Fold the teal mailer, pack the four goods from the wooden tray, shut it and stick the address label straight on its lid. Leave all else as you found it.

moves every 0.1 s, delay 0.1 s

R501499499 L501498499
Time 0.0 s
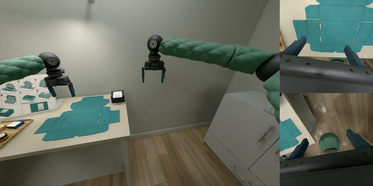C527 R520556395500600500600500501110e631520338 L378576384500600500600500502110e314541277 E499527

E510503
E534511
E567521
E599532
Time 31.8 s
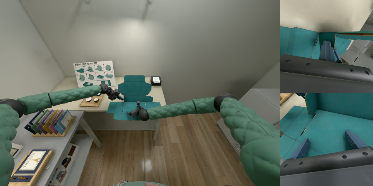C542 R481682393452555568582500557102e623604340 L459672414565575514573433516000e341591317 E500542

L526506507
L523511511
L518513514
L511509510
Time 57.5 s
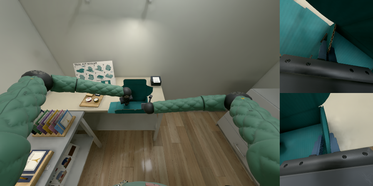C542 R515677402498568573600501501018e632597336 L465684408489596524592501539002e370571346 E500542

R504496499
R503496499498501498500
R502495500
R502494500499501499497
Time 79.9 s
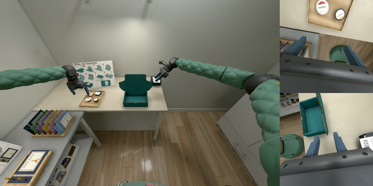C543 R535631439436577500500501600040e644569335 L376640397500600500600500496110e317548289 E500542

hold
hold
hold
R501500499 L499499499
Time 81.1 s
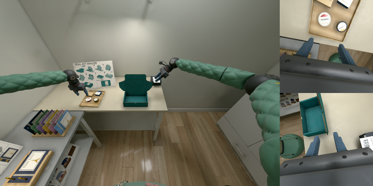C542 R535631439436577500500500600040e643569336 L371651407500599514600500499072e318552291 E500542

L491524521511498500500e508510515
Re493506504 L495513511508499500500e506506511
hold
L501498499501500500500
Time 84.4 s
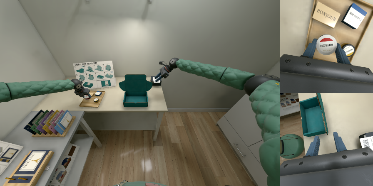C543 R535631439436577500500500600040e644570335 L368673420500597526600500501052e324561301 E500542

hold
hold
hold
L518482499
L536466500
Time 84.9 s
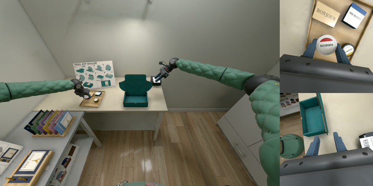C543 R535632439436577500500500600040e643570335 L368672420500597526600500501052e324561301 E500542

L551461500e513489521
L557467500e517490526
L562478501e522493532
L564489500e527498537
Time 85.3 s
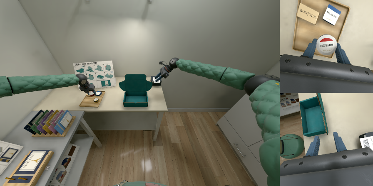C543 R536631439436577500500500600040e644570335 L387659421500596526600500501052e326556305 E500542

Re491502507 L567495501e530503540
L567497501e533504540
L566498500
L567499499
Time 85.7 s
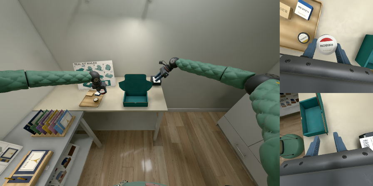C543 R535630439436577500500500600040e643569335 L414655422500597526600500501052e336553318 E500542

L566497500e541504539
L567499500e545505540
L566498501e548506539
L565501500e548510536
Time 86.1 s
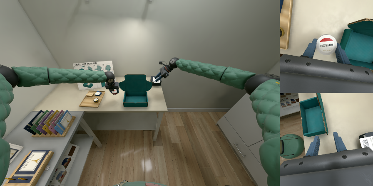C543 R535631439436577500500500600040e643569335 L442657422500597526600500501052e351555333 E500542

L567498500e551509535
L565499500e551511532
L565496501e555508531
L565500500e557510529
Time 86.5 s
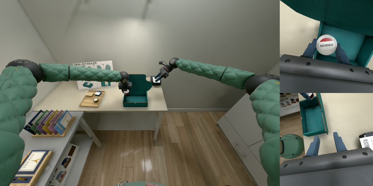C543 R535631439436577500500500600040e643569335 L470656422499597526600500501052e369556346 E500542

L560508502e556514525
L554520504
L533534508
L513545509e530535507
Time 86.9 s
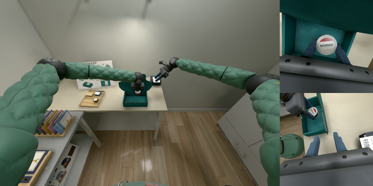C543 R535631438436577500500500600040e642569335 L496660424499597526600500501052e390560356 E500542

L500544508e521532503
L497532505e515526501
L497523501e513521501
L499516499501500500513
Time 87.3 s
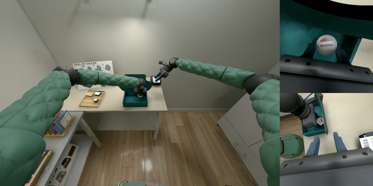C543 R534631438436577500500500600040e642569334 L499678427500597526600500501052e398571357 E500542

L499507499
L499502499
hold
L499495498
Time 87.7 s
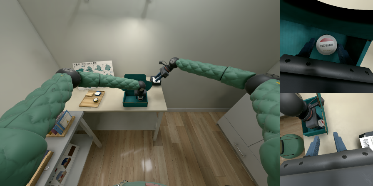C543 R535631438436577500500500600040e642569335 L499683428499596526600500501065e399574358 E500542

L499480496
L498462494
L495448491e490474500
L489445488e485472498
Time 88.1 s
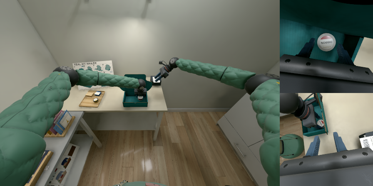C543 R535631438436577500500500600040e642569334 L499675426500596527600500501065e396570357 E500542

L472456487e473478492
L453473488e463488486
L440487491e457495481
L437496492499500500506e456499478
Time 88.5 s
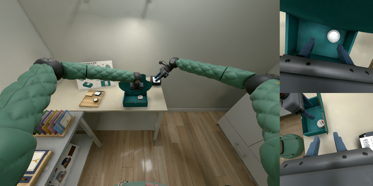C543 R534631438436577500500500600040e642569335 L488657422499596527600500501065e382558353 E500542

L438501492e460501478
L438500492e462501477
L441498493e464500476
L438499492e463500473
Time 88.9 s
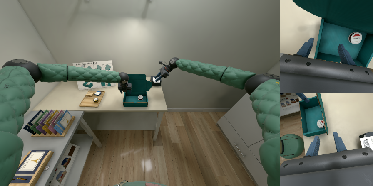C543 R535631438436577500500500600040e643569335 L463657419500597526600500501071e363556342 E500542

L439501491e466503473
L437499493e466501471
L438500492e469502470
L439500492e472501472
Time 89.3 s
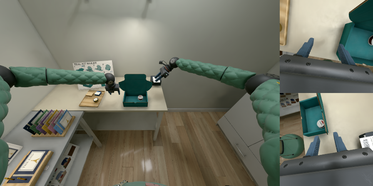C543 R535630439436577500500500600040e643568335 L437656416500597526600500501071e345553328 E500542

L439500493e474502471
Re491506506 L441501492e476505472
L439497493e478501472
L442500492e481503474
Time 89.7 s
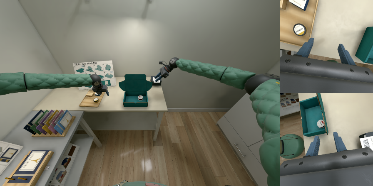C543 R535631439436577500500500600040e643569335 L411658413500597526600500501071e331554313 E500542

L450499494e485504478
Re491503507 L461499495e491502486
L479499497
hold
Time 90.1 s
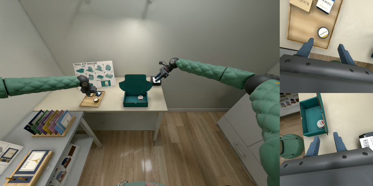C542 R535631439436577500500500600040e644569336 L390658411500597526600500501071e323554301 E500542

hold
hold
L502517503
L502535508
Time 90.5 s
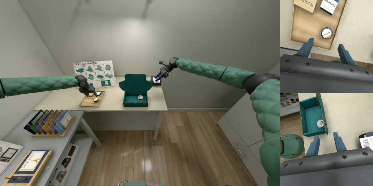C543 R535631439436577500500500600040e643568335 L388658411500597526600500501071e322554299 E500542

L502542510e519518528
L502536511
L501527508
L501519504
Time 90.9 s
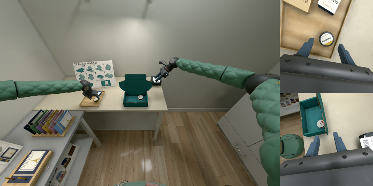C543 R535631439436577500500500600040e643568335 L388674416500597526600500501071e327559307 E500542

L501508501
hold
hold
L501498499500500500460
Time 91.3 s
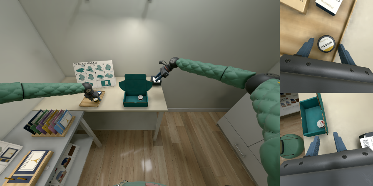C543 R535630439436577500500500600040e643568335 L388679417500597526600500501071e329562309 E500542

L501498500500500500460
L501498500500500500460
L501498499500500500460
L500498498501500500490
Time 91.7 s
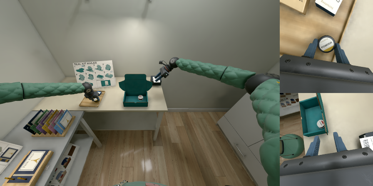C543 R535631439436577500500500600040e643568335 L388679417500597526600500501046e329562309 E500542

L500498498501500500490
L501497499500500500490
L502489499
L501479499
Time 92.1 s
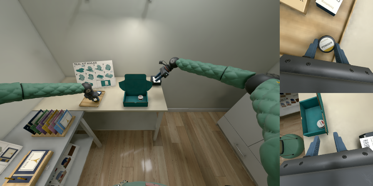C543 R535630439436577500500500600040e643568335 L388679417500596526600500501046e329562309 E500542

L501474499e503491505
L501477499
L500484499
L500494498
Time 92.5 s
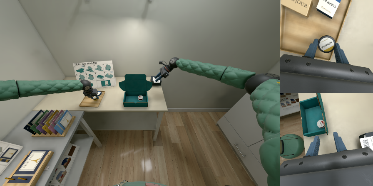C543 R535631439436577500500500600040e643568335 L388671417500596526600500501046e327559307 E500542

hold
hold
hold
L517482500
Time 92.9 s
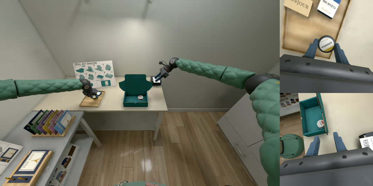C543 R535631439436577500500500600040e643568335 L388670417500597526600500501046e327558306 E500542

L534466501
L549464503e519491526
Re491507506 L557472504e525492535
L563484505e532496540
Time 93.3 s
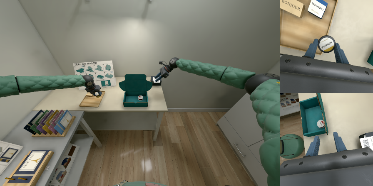C543 R535631439436577500500500600040e644569335 L400660418500596526600500501046e330556310 E500542

Re492509505 L564493504e536503541
L564497504e538504541
Re491501507 L564497504
L564499503
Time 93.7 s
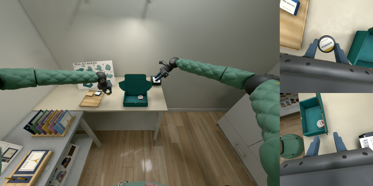C543 R535630439436577500500500600040e643569335 L427655420500597526600500501046e342553325 E500542

L566497505
L564500503
L565500505e551509536
L560506506e552510533
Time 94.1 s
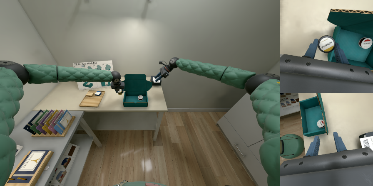C543 R535631439436577500500500600040e643568335 L454656422500597526600500501046e358555339 E500542

L555516508e554518531
L535530509e543526522
L515541510e532532514
L502540508
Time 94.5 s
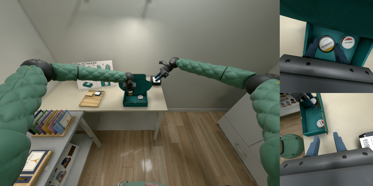C543 R535631438436577500500500600040e642568335 L476663426499597526600501501046e376559350 E500542

L498531504
L497521501
L498515500500500500513
L499507499
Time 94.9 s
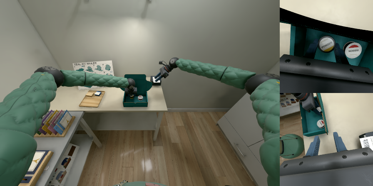C543 R535631438436577500500500600040e643568335 L477678429500597526600500501046e381569351 E500542

hold
L498499499
L498496498
L498478496e503491503
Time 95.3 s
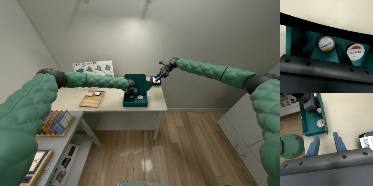C543 R535631438436577500500500600040e643568335 L477680429500597526600500501059e382571351 E500542

L498458493e495480500
L491446489e485475495
L480446486e477475490
L459462489e467482483
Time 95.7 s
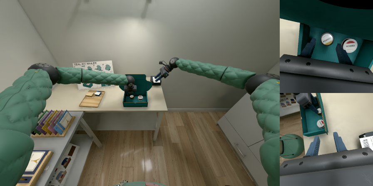C543 R535631438436577500500500600040e643568334 L476667426500597526600500501059e376562350 E500542

L442480492500498500507e461492477
L434494494500488500500e463500476
L432498495500478500500e470501479
L432501495499472500500e474505480
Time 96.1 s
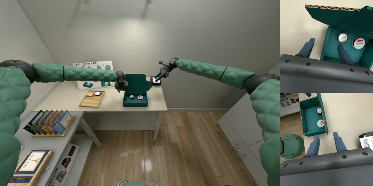C543 R535631439436577500500500600040e643569335 L455656423498596527600500508066e359555340 E500542

Re491506506 L433498496500471500500e475503480
L435498495500472500500e478501481
L434501495500472501500e480505482
L434497501500472501500e484505484
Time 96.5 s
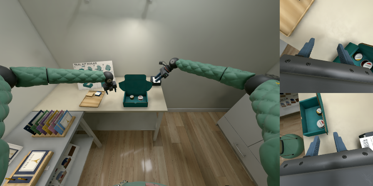C543 R535632438436577500500500600040e643569335 L427657421488597523588500547066e346555329 E500542

L435500505500472500500e490507490
L435501511500472500500e495506495
L438505515500472500500e501510501
L440503522500472500500e506510506
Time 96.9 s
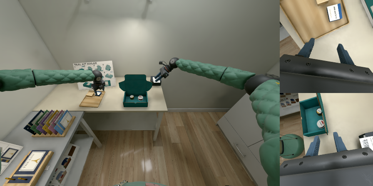C542 R535631439436577500500500600040e643569335 L399657424480597516561500579066e338555321 E500542

L443503524500473501500e511511511
L451505521500478501500e513513513
L462502518501484501500e514509514
L480499510501491501500e513506513
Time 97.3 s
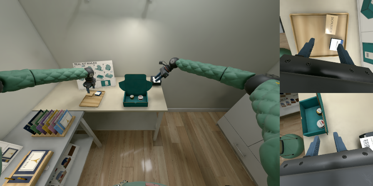C543 R535631439436577500500500600040e643569335 L374659433475597507527500596066e339558321 E500542

Le511506511
hold
hold
hold
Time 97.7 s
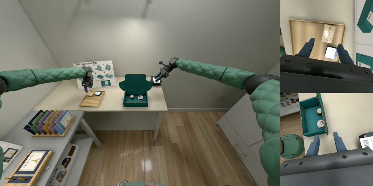C543 R535631438436577500500500600040e644569335 L369660436474596505519500598066e340559322 E500542

hold
L501499500
L501499500
hold
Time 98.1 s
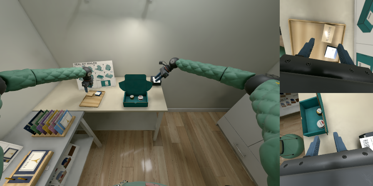C543 R535631439436577500500500600040e643569335 L369660436474596505519500598066e340559322 E500542

hold
L496517502
L492535504
L490542504
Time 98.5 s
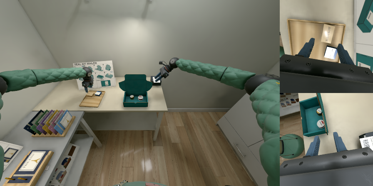C543 R535631439436577500500500600040e643569335 L368663437474596505519500598066e341560323 E500542

L491536504e519523515
L493528501
L495517500
L498509498
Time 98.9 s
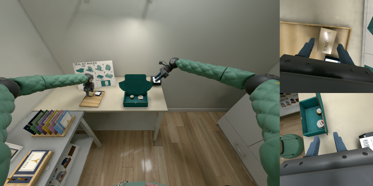C543 R535631438436577500500500600040e643569334 L365679439474596505519500598066e345568326 E500542

hold
hold
L501498499500500500460
L501498499500500500460
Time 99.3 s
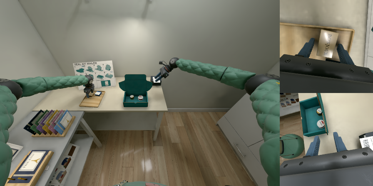C543 R535631438436577500500500600040e643569335 L364682439474596505519500598066e345570326 E500542

L501498499500500500460
L501497499500500500460
L500496499500500500490
L500488499500500500490
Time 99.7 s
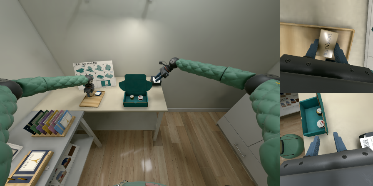C543 R535631438436577500500500600040e643569335 L364682439474597505519500598043e345570326 E500542

L501479499500500500490
L501474499
L500475498
L501485498e507498507
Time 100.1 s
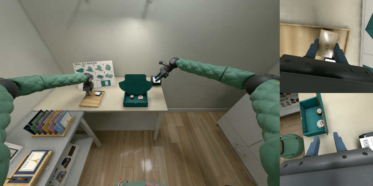C543 R535631438436577500500500600040e643569335 L364675439474597505519500598043e343567325 E500542

L501493499
hold
hold
hold
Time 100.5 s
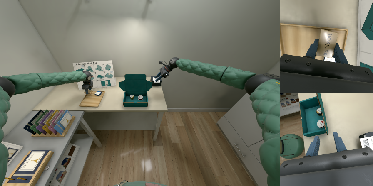C543 R535631439436577500500500600040e643569335 L364672439475597505519500598043e343565325 E500542

hold
hold
L501497498
hold
hold
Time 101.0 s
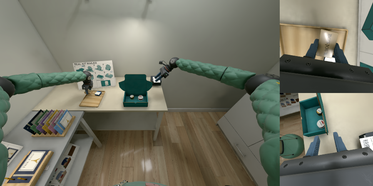C543 R535631438436577500500500600040e644569335 L364672439474597505519500598043e342565324 E500542

hold
L516481495500504500500
L533465491500510500500
L547460488500517500500e502483503
L554467486500522500500e505485506
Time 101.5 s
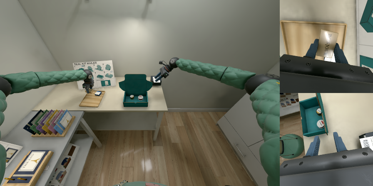C543 R535631438436577500500500600040e644569334 L370665437475597507526500597043e341561323 E500542

L560478485500525500500e509493510
L563489484499525500500e512499512
L564496485500526500500e515501515
L564498485500525500500e518502518
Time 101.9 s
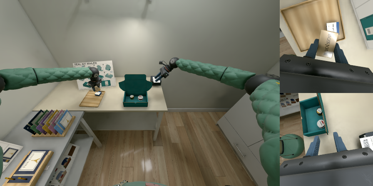C543 R535631439436577500500500600040e643569335 L394656431478596515557500582043e341556324 E500542

L563499484500525500500e520502519
L564498484500525500500e521503520
L565498483500526500500e523503521
L564501482499526500500e526506522
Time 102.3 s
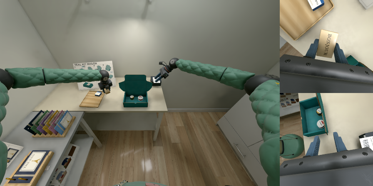C543 R535631439436577500500500600040e643569335 L421656425485596523583500555043e346555329 E500542

L564496486500525500500e529502524
L564498485500525500500e530502524
L564501483500523500500e532508524
L563498485500520499500e534506524
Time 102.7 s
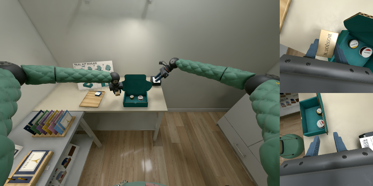C543 R535631439436577500500500600040e643569335 L448656419494596526598501520043e355554337 E500542

L558508485500512500500e540512526
L552522485e541519525
L535536490e535528519
L514545497500500499500e522531510
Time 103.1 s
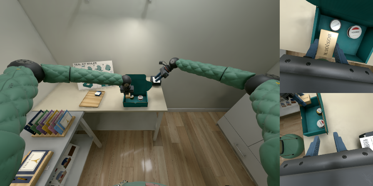C543 R535631439436577500500500600040e643569335 L474660413499596526600501501043e369557346 E500542

L501542499e515530505
L498533498e511525503
L498522498e510518503
L498515499500500500513
